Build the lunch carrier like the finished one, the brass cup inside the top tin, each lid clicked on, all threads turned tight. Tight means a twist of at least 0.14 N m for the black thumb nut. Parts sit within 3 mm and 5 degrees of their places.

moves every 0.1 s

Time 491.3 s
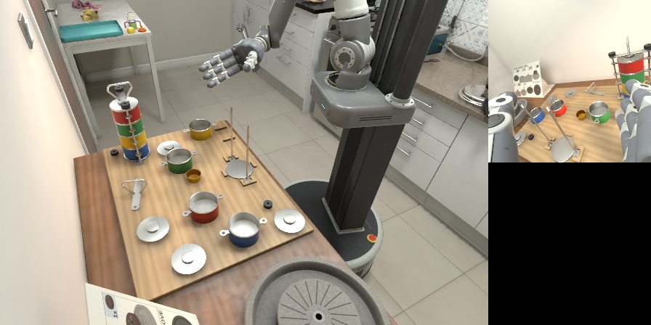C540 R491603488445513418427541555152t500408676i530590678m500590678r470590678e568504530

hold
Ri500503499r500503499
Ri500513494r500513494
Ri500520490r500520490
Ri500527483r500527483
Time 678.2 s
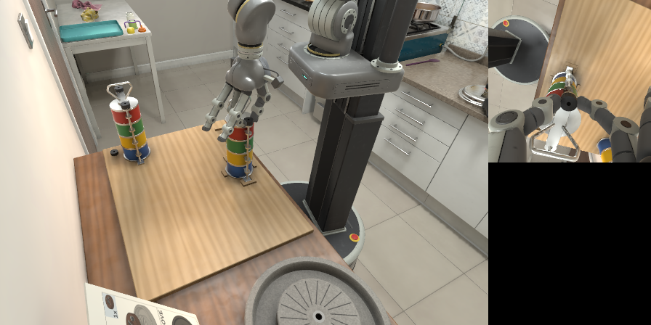C540 R507613434500600500425500433019t500477675i530614666m500519677r470618662e551472486

R500500501500515500500t500523490i500494504m500467484r500492506
R500499501500528500500t500522491i500497502r500492506
R500499500500535500500r500492505
R500499500500534500500t500517494m500475489r500495503
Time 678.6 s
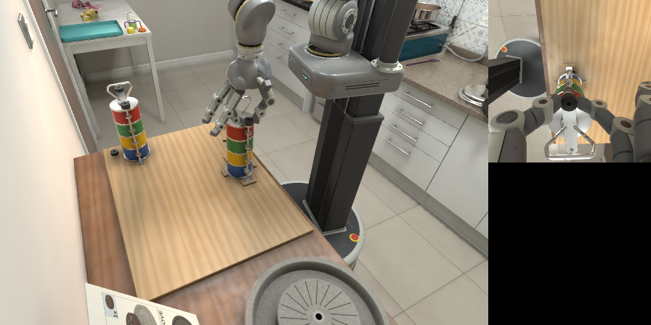C540 R507613434500600500405500470019t500477675i530606672m500519677r470609669e551472486

R500499500500520500500t500506498i500502499m500491497r500501499
R500499500500506500500t500499500m500501500r500506496
Rt500498500m500502500
Rt500497500m500502500r500503498
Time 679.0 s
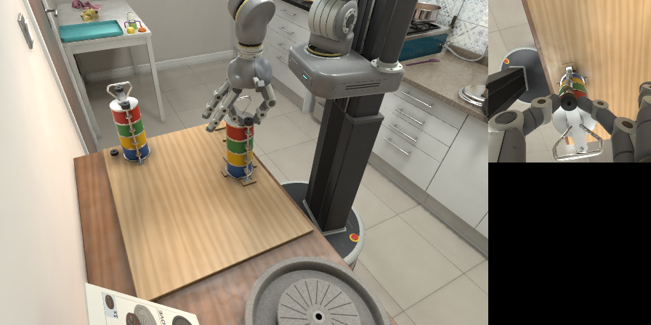C540 R507612434500600500402500481024t500474675i530608671m500522677r470613666e552472486

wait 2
Ri500504497m500502500r500503498
Ri500510493m500503500r500507495
Ri500513490r500509493
Rt500499500r500507494
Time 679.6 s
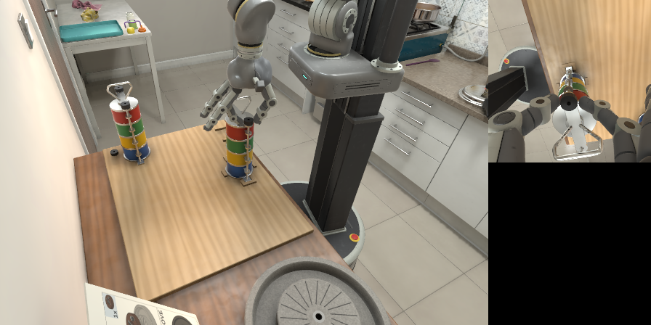C540 R507612434500600500402500481028t500473675i530616664m500524677r470619662e552472486

Ri500508493m500501501r500505496
hold
R500500500500498500500r500502499
R500500500500485500500i500502498
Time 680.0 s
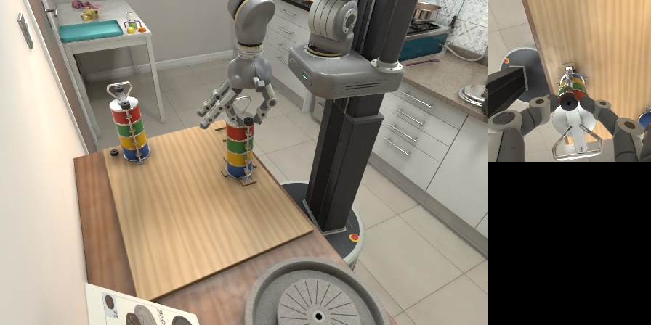C540 R507612434500600500402500480030t500472675i530623658m500525678r470625657e552472486

R500500500500471500500
R500500500500466500500r500501499
R500500500500467500500
R500500500500479500500
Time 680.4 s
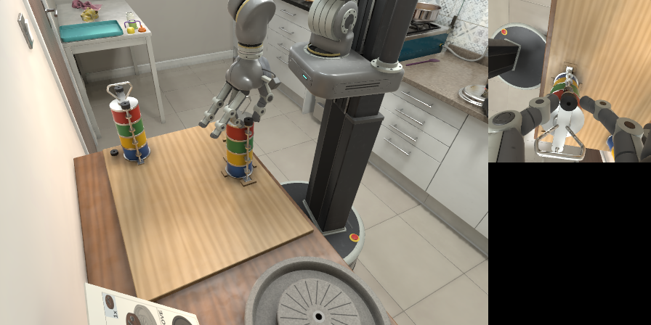C540 R507612433500600500422500437030t500472675i530625657m500525678r470623659e551472486

hold
hold
Rt500503501m500495500
Rt500504501m500494500
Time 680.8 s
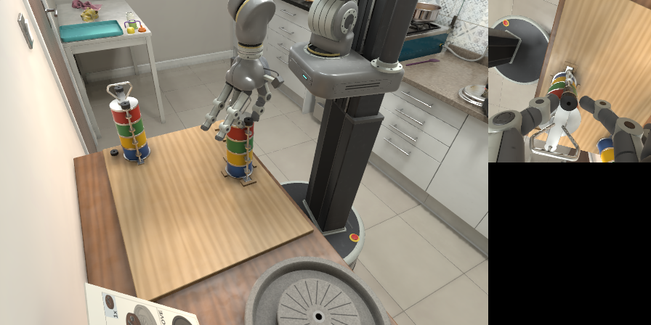C540 R507612434500600500426500433029t500473676i530625657m500525678r470623659e551472486

Rt500504500
Rm500496499
Rt500510496i500496504m500484493r500499501
Rt500518493i500493506m500473488r500495504
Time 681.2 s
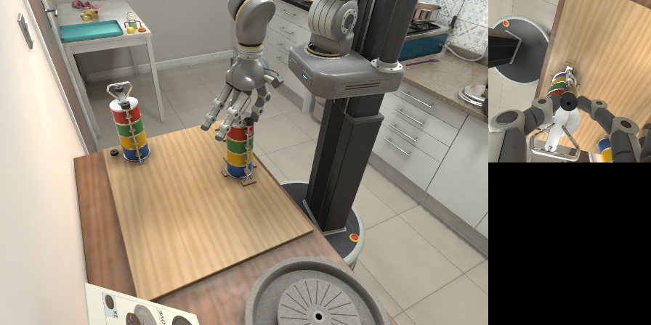C540 R507613433500600500426500433020t500476676i530623658m500519677r470622659e551472486

R500500500500502500500t500520492i500493506m500471486r500491507
R501499500500515500500t500521491i500492506m500470485r500492507
R500499501500529500500i500492506r500492506
R500499501500535500500t500520492i500492506m500470486r500492506
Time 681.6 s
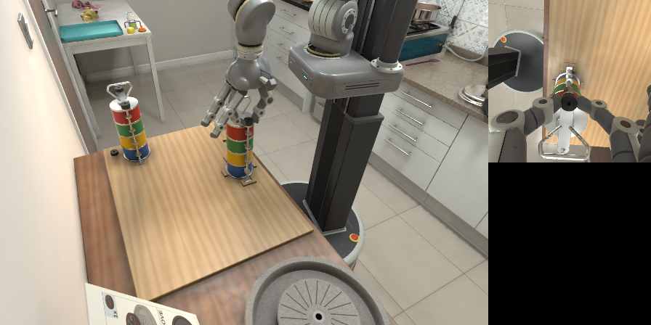C540 R507613434500600500409500458019t500477675i530613666m500519677r470611668e551472486

R500499500500533500500t500515494i500495503m500477490r500497502
R501499500500521500500t500505498i500502499m500492497r500504497
Rt500499500i500505496m500501500r500507495
Rt500498500m500501500
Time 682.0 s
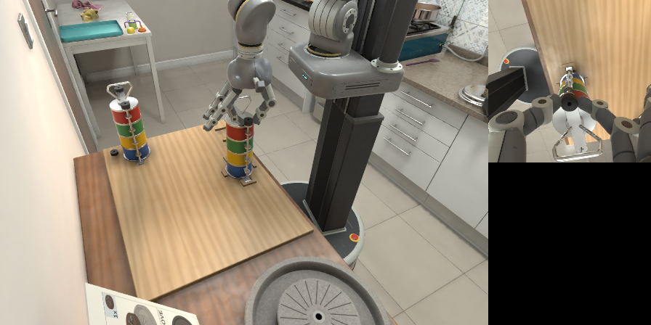C540 R507613434500600500402500481023t500476675i530614666m500521678r470611668e552472485

Rt500497500i500503497m500502500
Ri500504497
Rt500498500i500507495
Rt500500499
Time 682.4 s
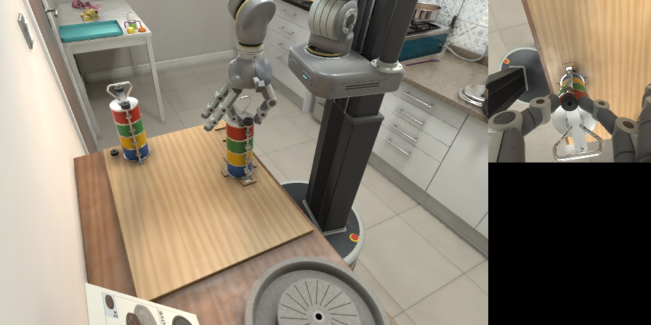C540 R507612434500600500402500481027t500473675i530615666m500523678r470615665e552472486

Rt500501500i500505496
Ri500502498
hold
Ri500503498
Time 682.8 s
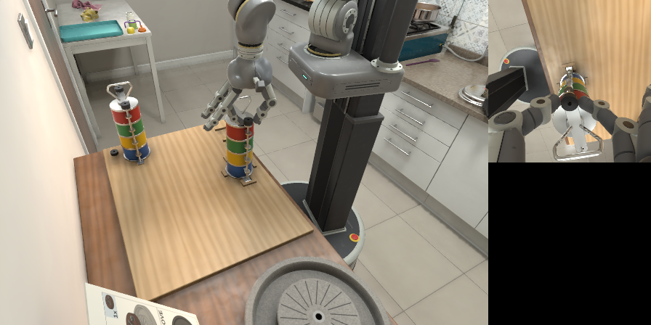C540 R507612434500600500402500481026t500474675i530614666m500523678r470615665e552472486

hold
hold
hold
R499500500500498500500
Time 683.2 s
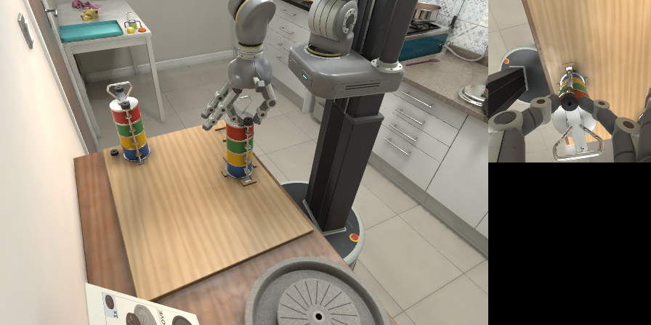C540 R507612434500600500402500481026t500474675i530617664m500523678r470615665e552472486

R499500500500485500500
R500500500500471500500m500501500
R500500500500465500500
R500500500500467500500t500499500i500503497r500502498
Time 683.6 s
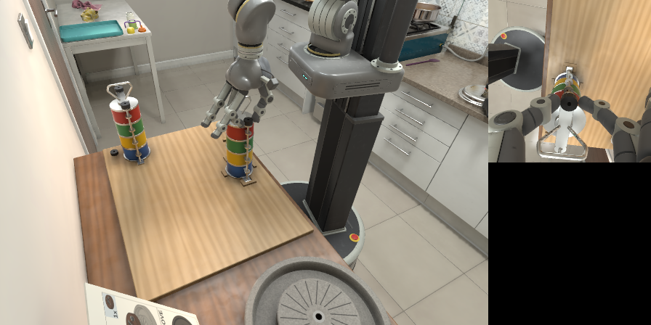C540 R507613433500600500419500442026t500474675i530617664m500524678r470615665e551472486

R500500500500480500500i500504497m500501500r500503497
Ri500505496
Rr500505496
Rt500503500i500507494m500496500r500512490
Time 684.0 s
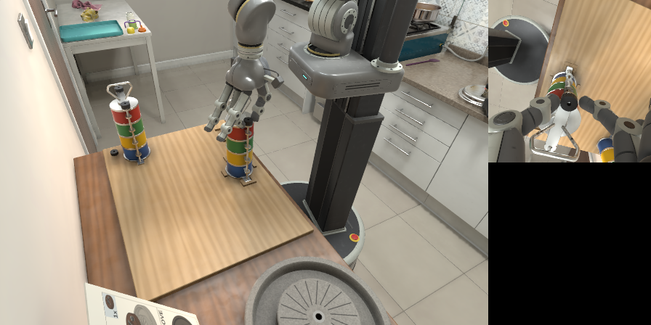C540 R507613433500600500426500433028t500473675i530621661m500524678r470614666e551472486

hold
Rt500504500m500496500
Ri500501499m500495498
Rt500511496i500497503m500482493r500499500
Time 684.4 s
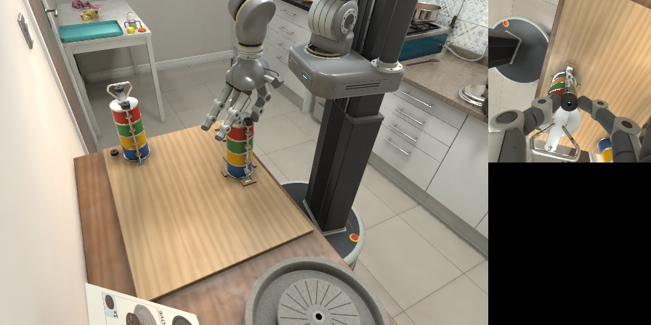C540 R507613433500600500426500433022t500475676i530624657m500521678r470622660e551472486

Rt500519492i500493506m500470486r500496504
R500500500500502500500t500522491i500492506m500467484r500493506
R500499501500515500500t500522491i500492506m500467484r500493505
R499499501500529500500t500522491i500492506r500493505
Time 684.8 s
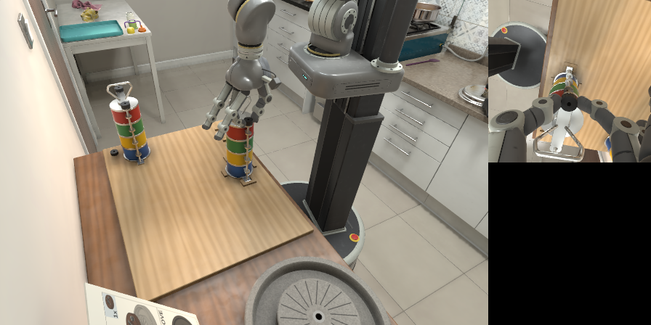C540 R507613434500600500416500446019t500477675i530615665m500519677r470613667e551472486

R500500501500535500500i500492505r500493505
R500499500500534500500t500517494i500495503m500474489r500496503
R500499500500521500500t500506498i500502499m500491497r500501499
Rt500499500i500506496m500501500r500504497
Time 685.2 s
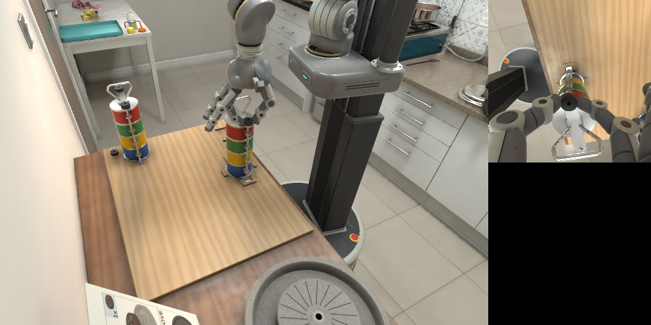C540 R507612434500600500402500481021t500476675i530612667m500520678r470609669e551472486

Rt500498500m500502500
Rt500497500m500502500
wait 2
Rt500500499
Rt500501500
Rt500501500
Rt500500501i500504497m500502500r500505496
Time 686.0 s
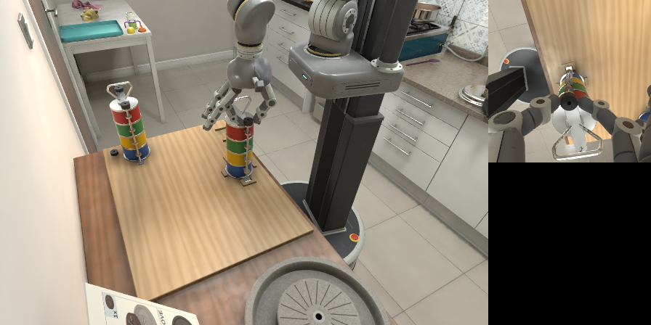C540 R507612434500600500402500482025t500474675i530615665m500523678r470613667e552472486

hold
hold
R500497500t500496500i500504497m500505500r500505496
R500493500i500505496r500506495
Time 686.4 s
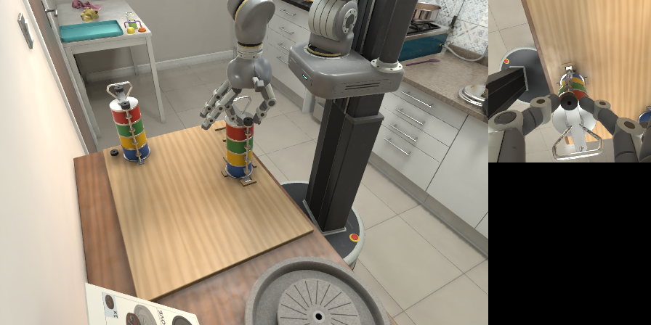C540 R507612434500600500402500482029t500473676i530619662m500525678r470618663e552472486

R501486500t500496500i500505496
R500479500r500504497
R499471501500501500500i500502498
R496466502499503501500r500501499
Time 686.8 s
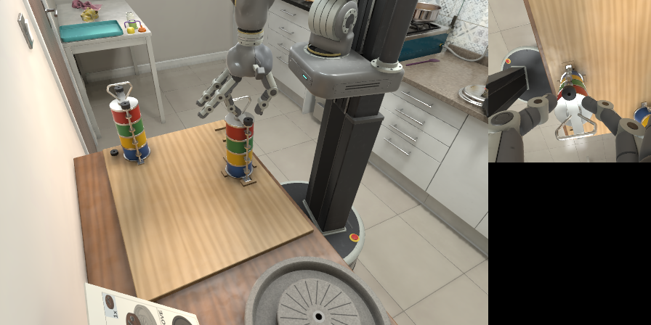C540 R507603434499600500402499482036t500469676i530624658m500529678r470624657e557470490

R491472505498508502500i500501499
R486481507498514504500i500503497r500502498
R483487508498517505500
R484489508497518505500
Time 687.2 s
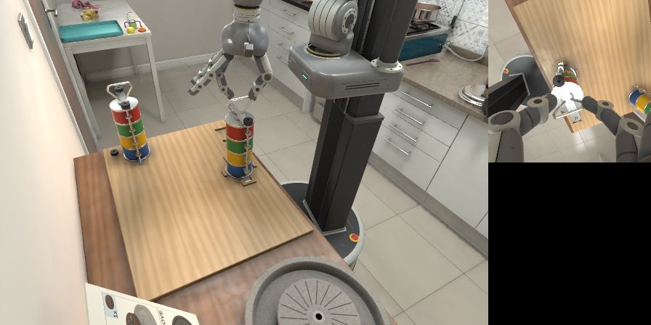C540 R501593436494600497400494501036t500469676i530622659m500529678r470622659e563469496

R485490508496517505500
R486491508496516505500
R485493507495517505500
R485494508495517504500
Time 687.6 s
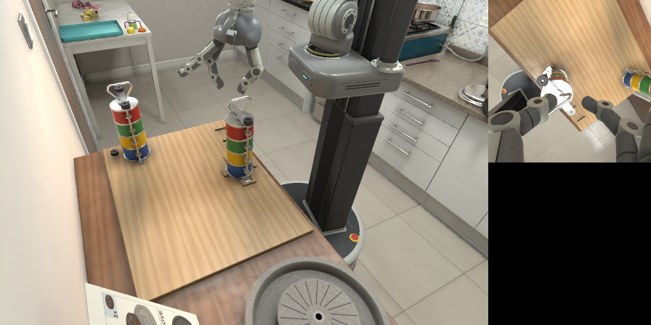C540 R494589440485599493405487528036t500469676i530622659m500529678r470622659e567468500

R486494508495517504500
R486495508494517504500
R486496508494516504500
R486497508494516504500
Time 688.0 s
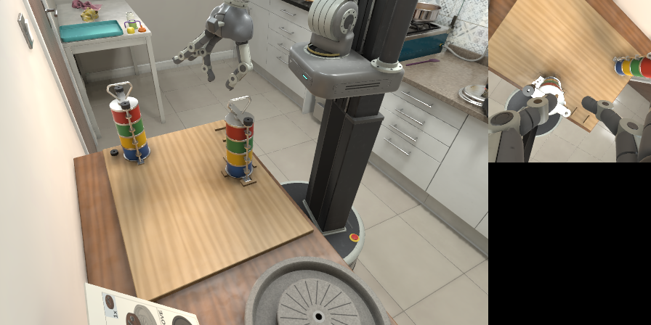C540 R488587443477597490416486552036t500469676i530622659m500529678r470622659e570468502

R486498508494516504500
R486499509493516504500
R486500509492516504500
R486501509492516503500
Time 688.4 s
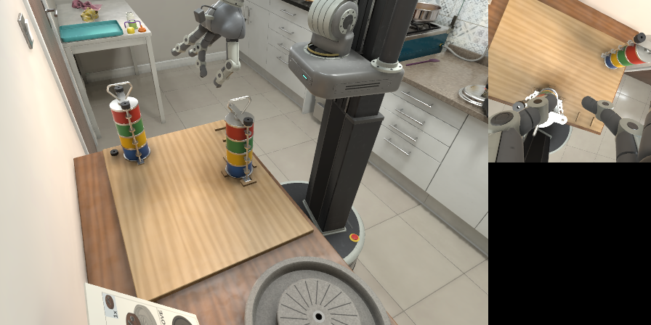C540 R481586447469594486432488573036t500469676i530622659m500529678r470622659e571468504

R486502509492516503500
R485503509492516503500
R485503510492516503500
R485504510491515503500
